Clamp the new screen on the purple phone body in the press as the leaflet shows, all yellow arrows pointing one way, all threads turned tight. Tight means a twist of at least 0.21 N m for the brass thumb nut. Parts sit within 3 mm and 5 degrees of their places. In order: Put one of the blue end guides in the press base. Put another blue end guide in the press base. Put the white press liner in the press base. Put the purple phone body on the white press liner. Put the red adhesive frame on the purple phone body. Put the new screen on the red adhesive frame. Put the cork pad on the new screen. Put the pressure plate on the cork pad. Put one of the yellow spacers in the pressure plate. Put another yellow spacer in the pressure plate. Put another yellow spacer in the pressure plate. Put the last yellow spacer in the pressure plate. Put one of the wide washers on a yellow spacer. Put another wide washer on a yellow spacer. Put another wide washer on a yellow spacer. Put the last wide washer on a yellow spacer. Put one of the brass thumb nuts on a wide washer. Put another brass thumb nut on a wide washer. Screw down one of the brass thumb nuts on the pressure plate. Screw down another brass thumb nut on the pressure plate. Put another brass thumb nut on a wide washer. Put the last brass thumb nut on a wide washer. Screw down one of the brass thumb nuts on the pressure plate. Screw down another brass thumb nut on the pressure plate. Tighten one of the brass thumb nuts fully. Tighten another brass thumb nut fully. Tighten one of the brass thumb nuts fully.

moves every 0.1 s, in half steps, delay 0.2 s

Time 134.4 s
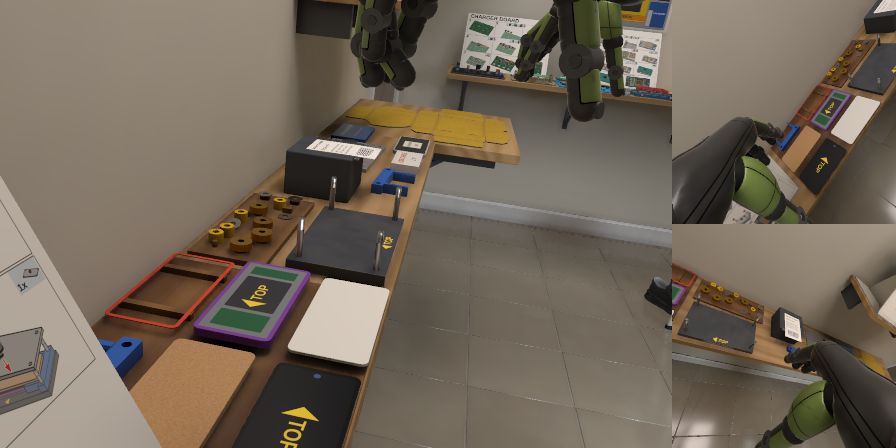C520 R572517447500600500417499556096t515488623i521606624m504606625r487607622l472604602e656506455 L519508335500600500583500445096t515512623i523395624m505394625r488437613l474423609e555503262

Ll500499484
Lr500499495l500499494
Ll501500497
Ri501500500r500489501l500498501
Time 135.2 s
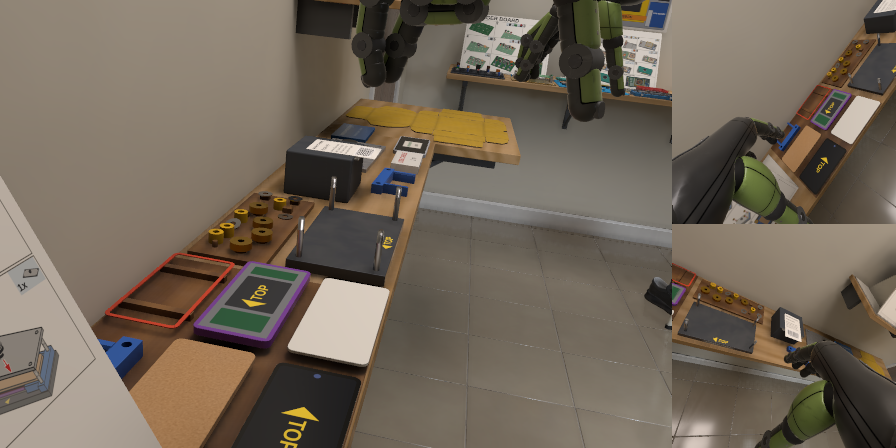C520 R572517447500600500417499556096t515488623i522605624m504606625r487590622l472598605e656506455 L519508335500600500583500445096t515512623i523394624m506394625r490460566l479461560e555503262

Rl501489465
Rr500500496l500501484
Rt500501500i501499500m500499500r500501495 Lt500499500i501501500m500501500
R521508504500498500500t500512501i500485501m500488500l501500497 L503496500t500488501i501515501m500512500
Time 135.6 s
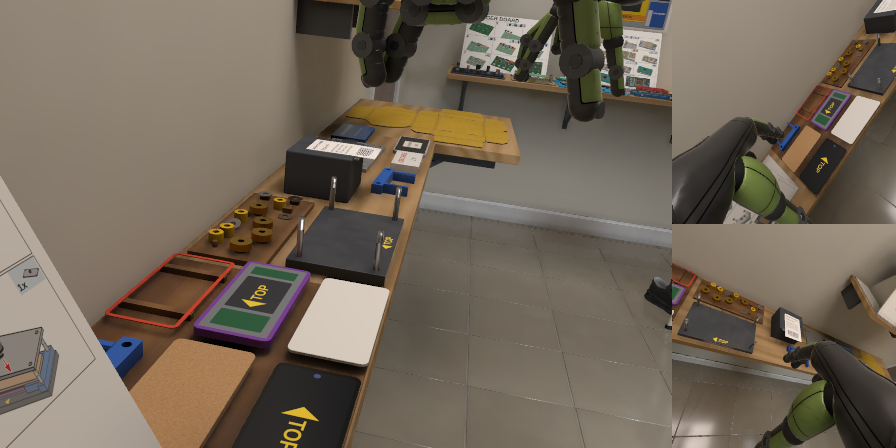C520 R572517447500600500417499556096t515488623i523606624m506606625r490540571l479538566e656506455 L519508335500600500583500445096t515512623i523394624m506394625r490460566l479461560e555503262

R550522509500492500500i500485501 L503494500i500515501
R578538517500488500500t500514501i500487500m500488500r500500499 Lt500486501i500513500m500512500
R597548521499486501500t500512500i500489500m500488500 Lt500489500i500512500m500512500
R605554521499484501500t500513500i500488500m500488500 L504496501t500487500i500512500m500512500
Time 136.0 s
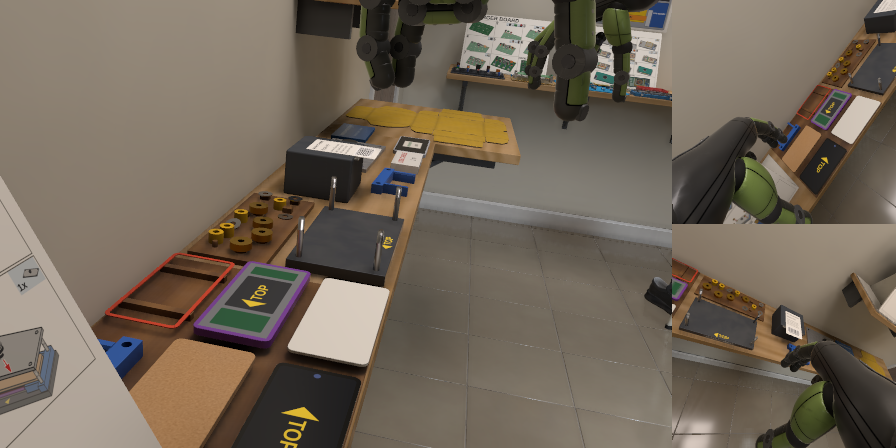C520 R577519448500600501416499554083t515497624i523593625m506597625r490541567l479539560e661508458 L519508335500600500583499445083t515503624i524407625m506403625r490460566l479461560e555503262

R605554521500484500500t500513500i500488500m500488500 Lt500487500i500512500m500512500
R605554521499484499500t500512500i500488500m500488500 Lt500488500i500512500m500512500
R604552520499484499500t500510500i500489500m500488500 Lt500490500i500511500m500512500
R594548518499484499500t500509500i500495500m500489500 Lt500491500i500505500m500511500
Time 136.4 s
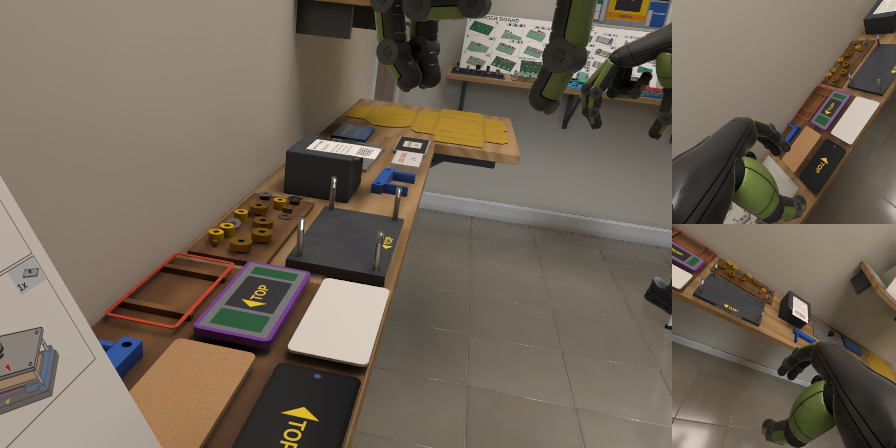C520 R598531453499600501410499544054t515512624i523579625m506583625r490540566l479539560e687516463 L519508335500600500583500445054t515488624i524421625m506417625r490460566l479461560e555503262

R581540514499486499500t500502500i500496500m500495500 Lt500498500i500503500m500505500
R554526510500492500500t500503500m500496500 Lt500497500m500503500
R524510504t500503499m500498499 Lt500499500
Rt501514497i499493499m500493498r500500498l500501498 Lt500491498i499505499m500505498r500500498l500499498
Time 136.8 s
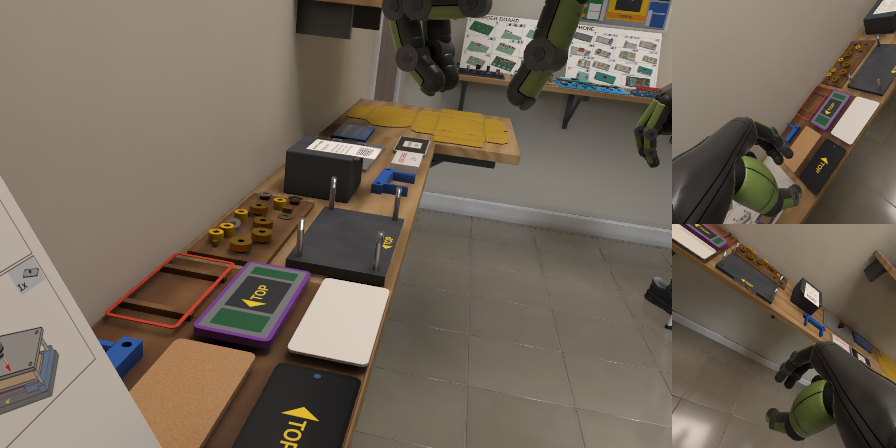C520 R618542456500600500406500534032t515523625i523570625m506569625r490540566l479539560e714517459 L519508335500600500583500445032t515477625i524431625m506431625r490460566l479461560e555503262

R499498499t500505499i500497499m500497499r500500499l500500499 Lt500499500i500501500m500501500r500500499l500499500
Rt501511498i500494499m500495499r500500497l500500498 Lt500492498i500504499m500504499r500500499l500500499
Rt499494502i501504501m500504502r500500501l500500501 Lt500502501i500498501m501498501r500500501l500500501
Rm500504501 L503496497i500498500
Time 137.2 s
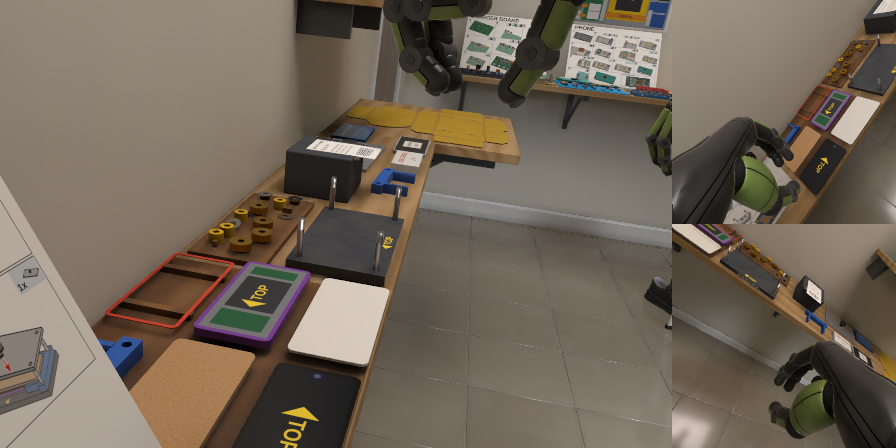C520 R621544457499600500405499532018t516532623i523564625m506564624r490540565l479539559e718516457 L519508335500600500583500445024t515473624i523434625m506434624r490460565l479461559e555503262

R504496499 L504494496
Lm500499500
hold
hold
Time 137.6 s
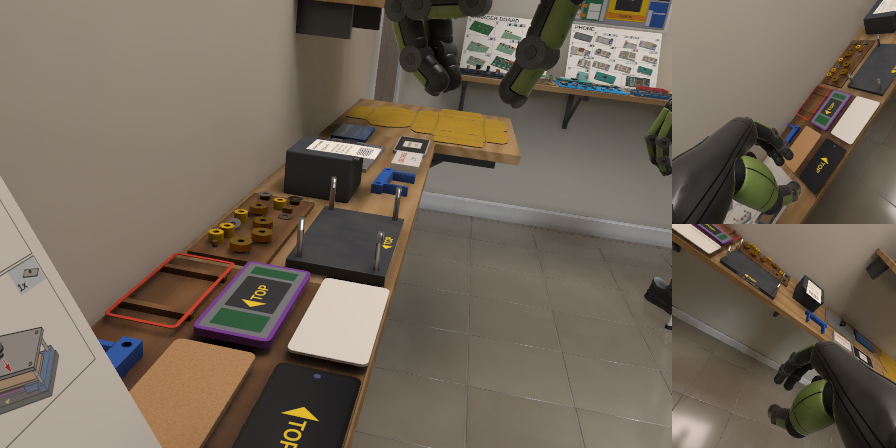C520 R621543457499600500405499533026t515527625i524567626m506568625r490540566l478539560e718516457 L519507335500600499583499445027t515474624i524433625m507432625r490460566l479461560e555503262

hold
B505497504
B513491510
B522485516
R497504509499500499500 B530481522
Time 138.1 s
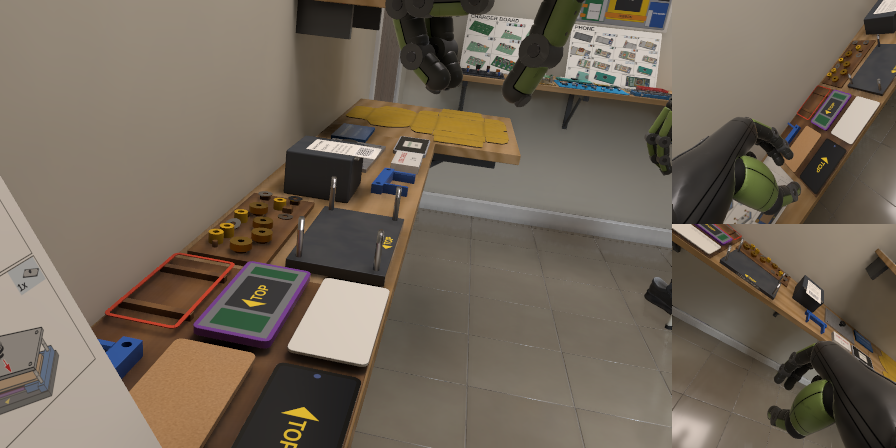C520 R621543457499600500405499532027t515526625i524568626m506568625r490540566l478539560e717516458 L519507334500600500584500445027t515474625i524432625m507432625r490460566l479461560e555503263

B538476527
B545472532
B550469536
B554467539
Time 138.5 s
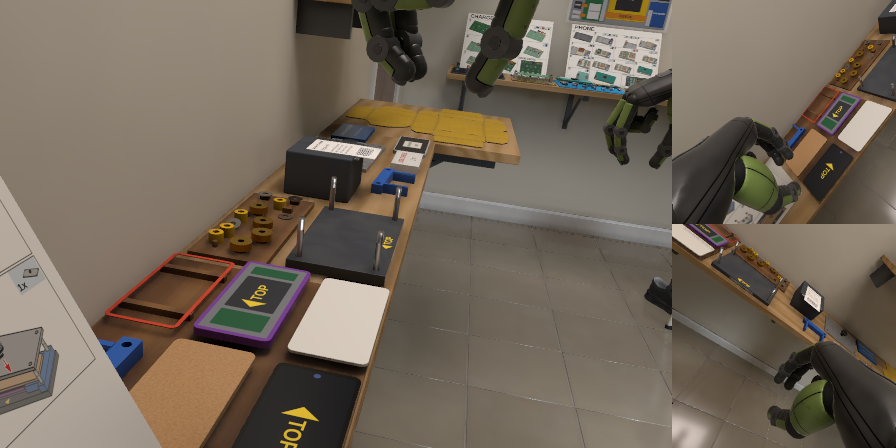C520 R607543467500600500404500526027t515526625i524568626m506568625r490540566l478539560e703516475 L514507339500600500587500451027t515474625i524432625m507432625r490460566l479461560e554503269

B556466540
B558465541
B558465542
B556466541
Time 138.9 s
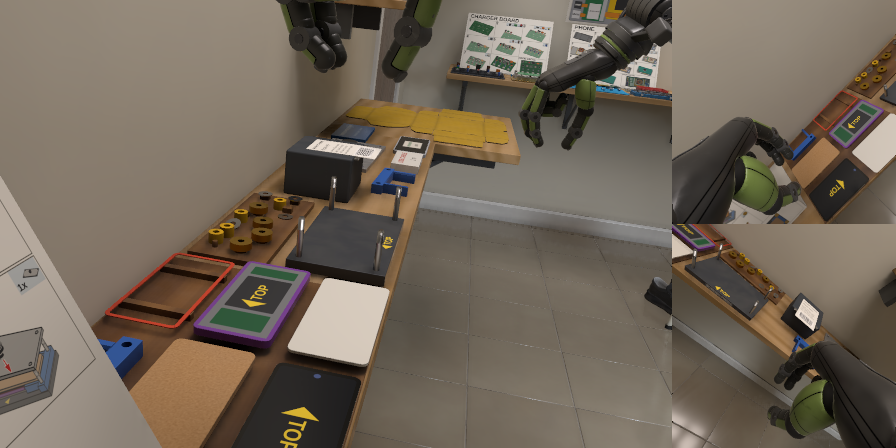C520 R580543484500600500401500515027t515526625i524568626m506568625r490540566l478539560e675516502 L502507346500600500592500461027t515474625i524432625m507432625r490460566l479461560e550503281

B553468538
B549470535
L504498496 B543473531
B536477526
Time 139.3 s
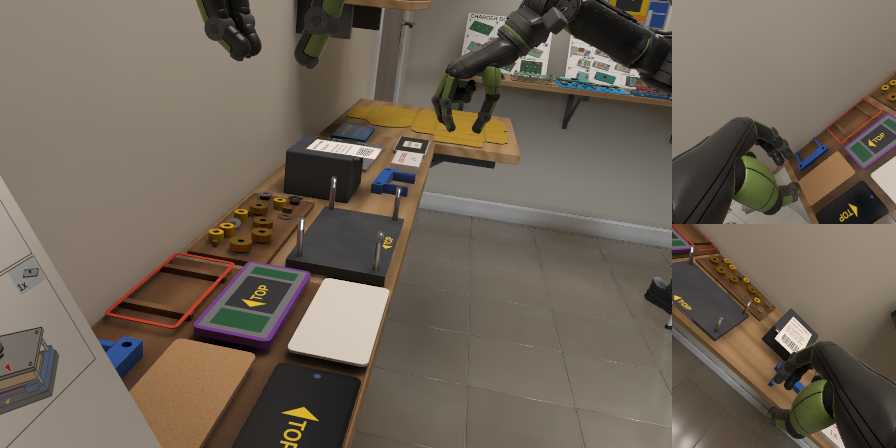C520 R549544499500600500400500503027t515526625i524568626m506568625r490540566l478539560e641516527 L488507352500600499596499472027t515474625i524432625m507432625r490460566l479461560e544503292

B528482521
B520487515
B511493509
hold
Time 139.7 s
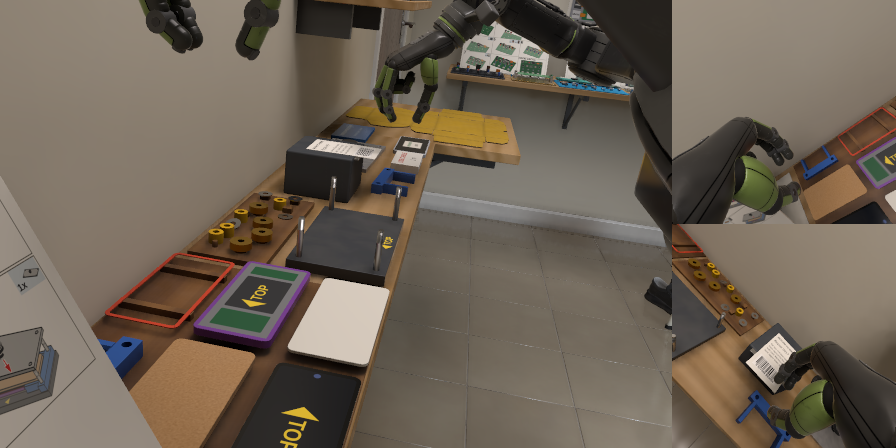C520 R528544506500600500400500494027t515526625i524568626m506568625r490540566l478539560e617515542 L479507354501600499598499480027t515474625i524432625m507432625r490460566l479461560e540503300

hold
hold
hold
hold
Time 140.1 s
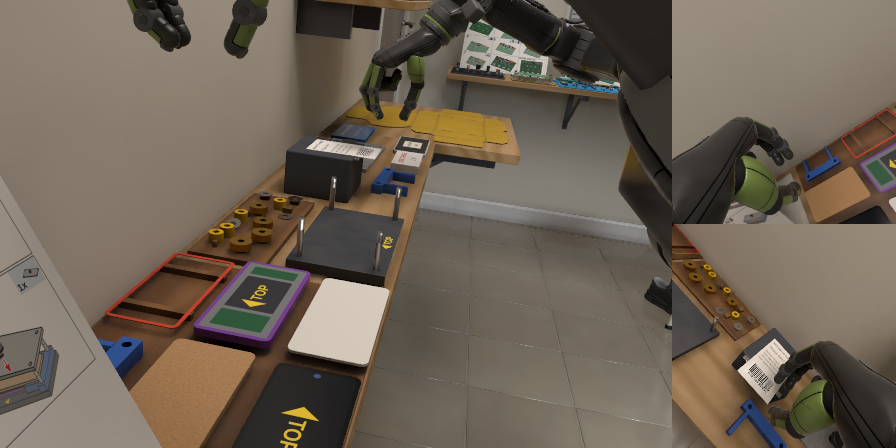C520 R524543506500600500400500493027t515526625i524568626m506568625r490540566l478539560e613515544 L479507354500600500598500482027t515474625i524432625m507432625r490460566l479461560e540503301

R502518521500514500500 L489526500
R508540541500528500500 L480556497500500497500
R511562555500538500500 L473580496
R511576561500544500500 L469592498500500497500
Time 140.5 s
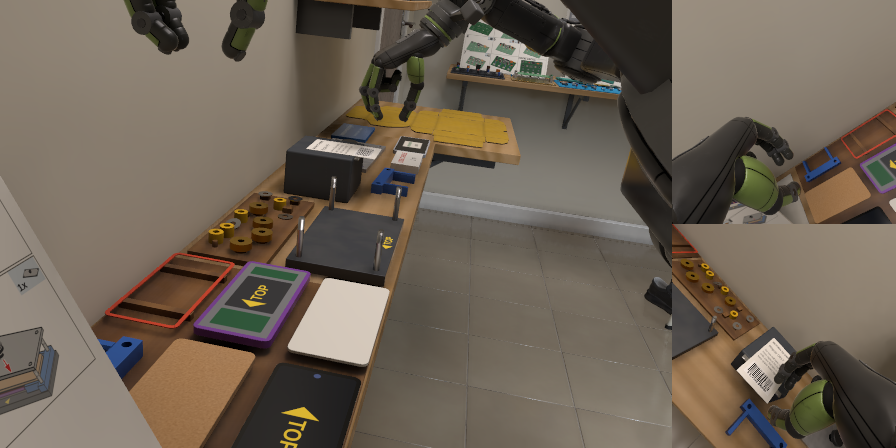C520 R524545508500600500400500497027t515526625i524568626m506568625r490540566l478539560e614515544 L477509354500600500598500482027t515474625i524432625m507432625r490460566l479461560e539504301

R508580544500532500500 L466600498499500496500
R503570520501514501500 L463600498
R503542506 L462600496500502497500
L463600498500502497500e500530503
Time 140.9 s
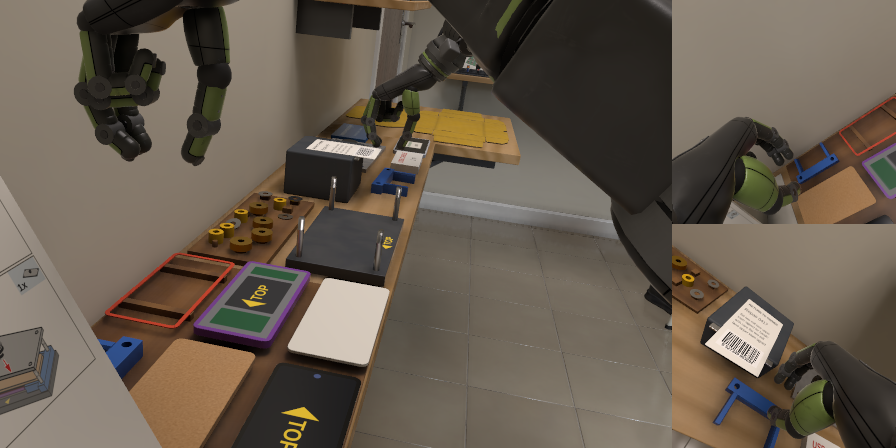C520 R526560519500600499403500524027t515526625i524568626m506568625r490540566l478539560e620515544 L471529354504600499598496482027t515474625i524432625m507432625r490460566l479461560e540512300

L465598496499500499500e496528507
R501498499 L466596498499500499500e492528511
L473586499500500497500
L483566500
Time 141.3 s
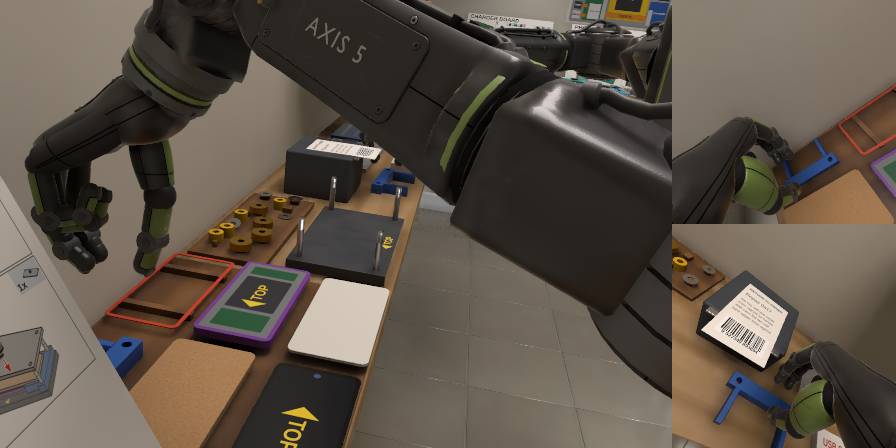C520 R526566520500600500403500525027t515526625i524568626m506568625r490540566l478539560e621515544 L462551353506600498598493481027t515474625i524432625m507432625r490460566l479461560e539518301

L493536499
hold
L501496499
hold
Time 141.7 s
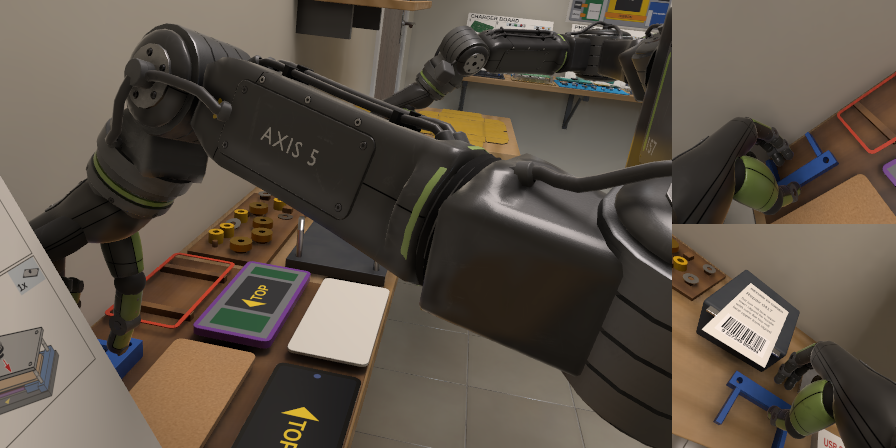C520 R526566520500600500403500525027t515526625i524568626m506568625r490540566l478539560e621515544 L458566353508600498598492481027t515474625i524432625m507432625r490460566l479461560e538524303

hold
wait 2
R500498497 L501498499
R500498497500502500500
hold
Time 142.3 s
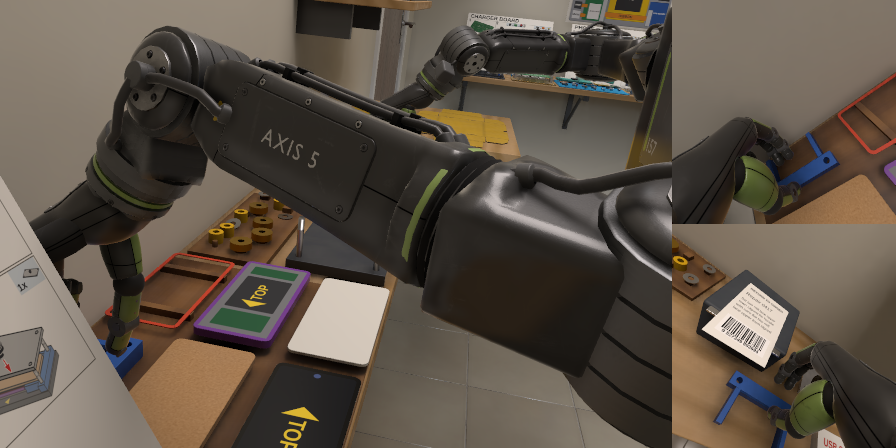C520 R526566520500600500403500525027t515526625i524568626m506568625r490540566l478539560e621515544 L458566353508600498598492481027t515474625i524432625m507432625r490460566l479461560e538524303

R503496500500500500500
hold
L501508499
L503528497
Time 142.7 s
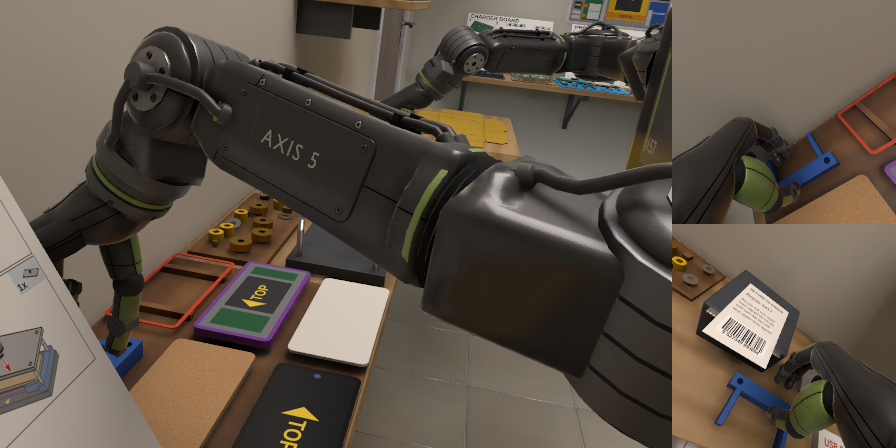C520 R526566520500600500403500526027t515526625i524568626m506568625r490540566l478539560e620515544 L458566353508600498598492481027t515474625i524432625m507432625r490460566l479461560e538524303

L503540497
L503540497
L503526500
hold
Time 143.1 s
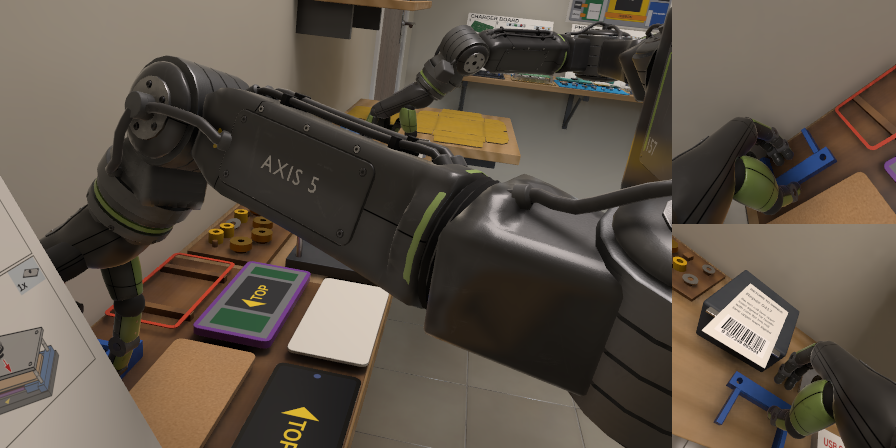C520 R526566520500600500403500526027t515526625i524568626m506568625r490540566l478539560e620515544 L458571353508600498598492481027t515474625i524432625m507432625r490460566l479461560e538526303

hold
L501498499
Lt500494500i500504500m500505500
hold
Lt500494500i500504500m500505500
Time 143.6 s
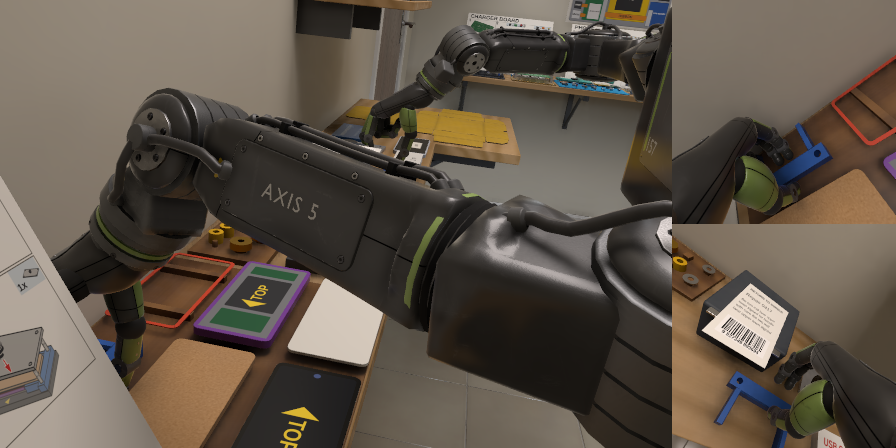C520 R526566520500600500403500526027t515526625i524568626m506568625r490540566l478539560e620515544 L458575353508600498598492481027t515474625i524432625m507432625r490460566l479461560e539527303

Lt500495500i500504500m500505500
Lt500500499i500504500m499500500
Lt500496499i500501500m500502499
Lt501488497i499503499m500504498r500500498l500500498
R501498499 Lt502481495i499505498m500507497r500500497
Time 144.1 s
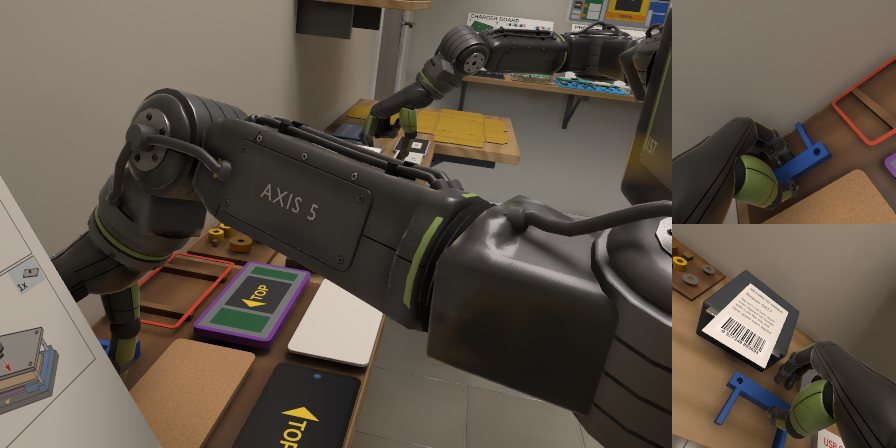C520 R526566520500600500403500526027t515526625i524568626m506568625r490540566l478539560e620515544 L458575353508600498598492481019t515471625i524437626m506437626r490460566l479461560e539527303

Lt502481494i499507498m499508497l501500497
Li499509497m499510496r500500497
Lr500500497l501499498
Lt501483494l500500498
Lr500500497l500500498
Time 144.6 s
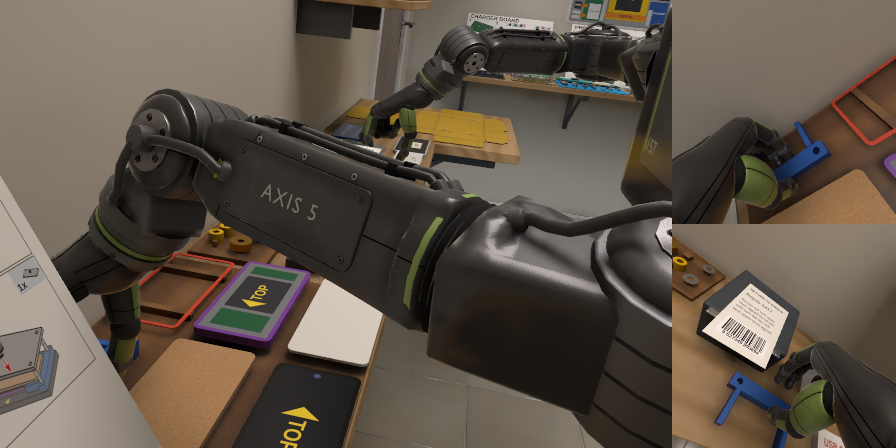C520 R526566520500600500403500526027t515526625i524568626m506568625r490540566l478539560e620515544 L458575353508600498598492481016t515467624i524437625m506437625r490460563l479461557e539527303

L504490504500502500500
L507476510500506500500r500500497l500499498
L522466529500520500500
L543468559500538500500
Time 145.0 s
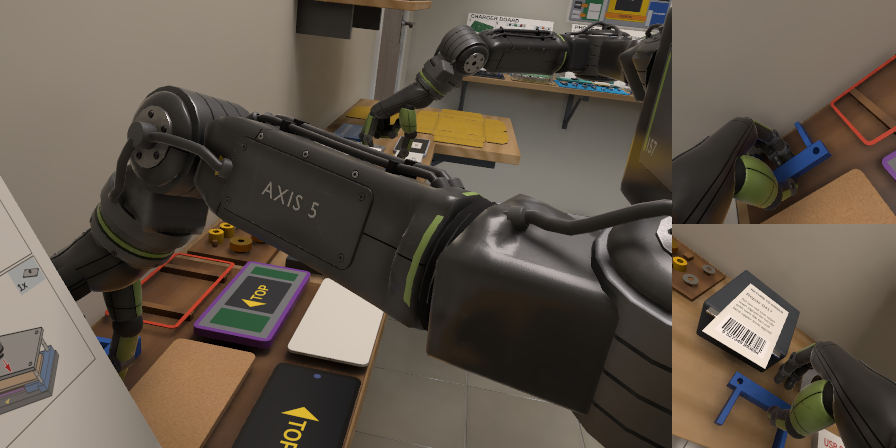C520 R526566520500600500403500526027t515526625i524568626m506568625r490540566l478539560e620515544 L458574353508600498598492480016t515468624i524437625m506437625r491460559l479460554e539527303

L559474580500554500500r499499498l500499498
L565476591500560500500e492492506
L568476594500562500500
L569474595501564499500r500498499
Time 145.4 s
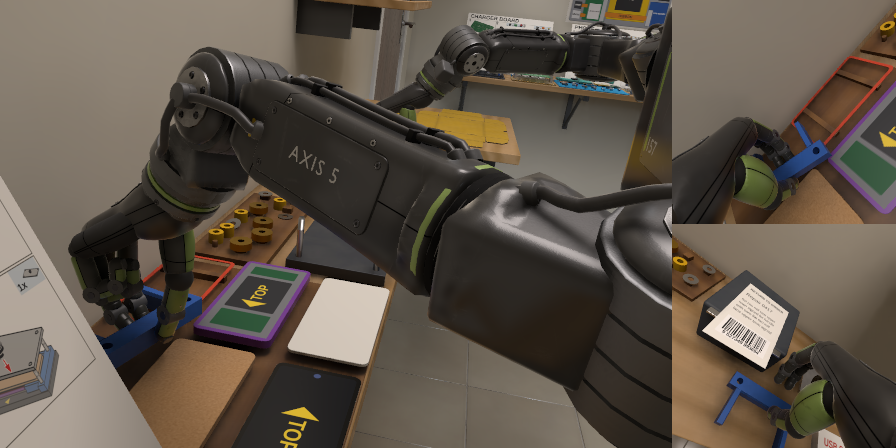C520 R526566520500600500403500526027t515526625i524568626m506568625r490540566l478539560e620515544 L468568367507600495587492451015t515468624i524437625m506437625r490459557l478459552e538526303

L569472595501564499500
L569474595503564500500
L569476595501564499500
L569474595500562500500
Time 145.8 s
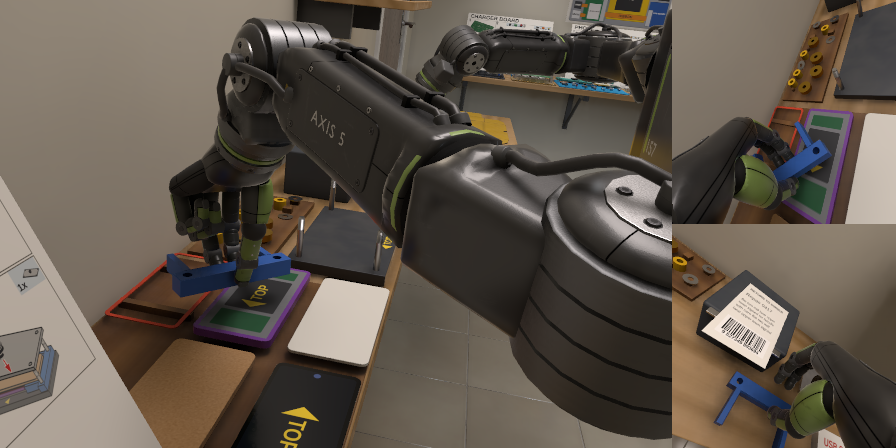C520 R526566520500600500403500526027t515526625i524568626m506568625r490540566l478539560e620516544 L482563387504600493554492416015t515468624i524437625m506437625r490458556l478458551e534525307

L569474595500562500500
L569474592501562499500e460494573
L562482582501556499500e467496568
R501498499 L549494564501544499500e475500560
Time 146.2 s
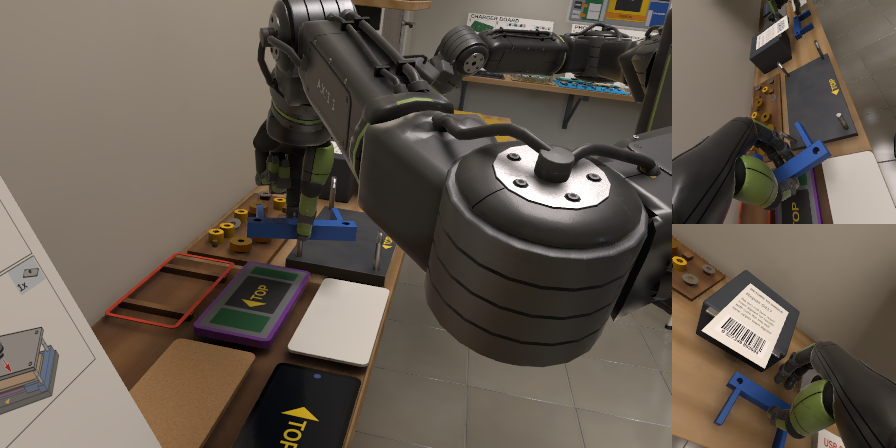C520 R526566520500600500403500526027t515526625i524568626m506568625r490540566l478539560e620516544 L497558408501600492510492401015t515468624i524437625m506437625r490457556l478458551e526526320

L532502539501528499500
L513500515500512500500
hold
hold
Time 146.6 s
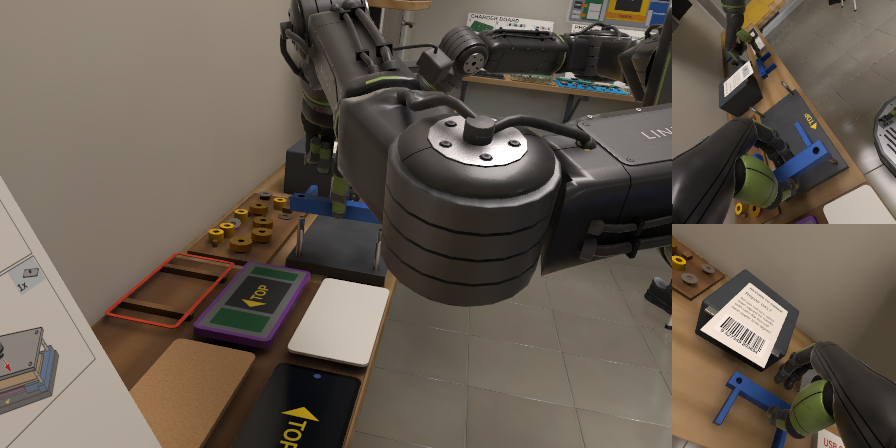C520 R526566520500600500403500526027t515526625i524568626m506568625r490540566l478539560e620515544 L506557421499600492481492402015t515468624i524437625m506437625r490457556l478458551e521525332

hold
hold
L503498497503500500500
L504502496503502500500
L504506493504504499500
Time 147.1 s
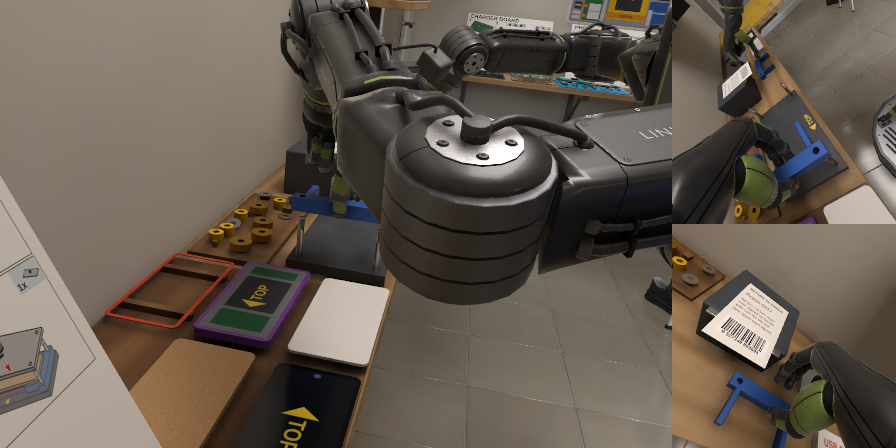C520 R526566520500600500403500526027t515526625i524568626m506568625r490540566l478539560e620516544 L506557421499600492481492402015t515468624i524437625m506437625r490457556l478458551e520525333

L503508494
L503508497
L501508499501500499500
L501508499
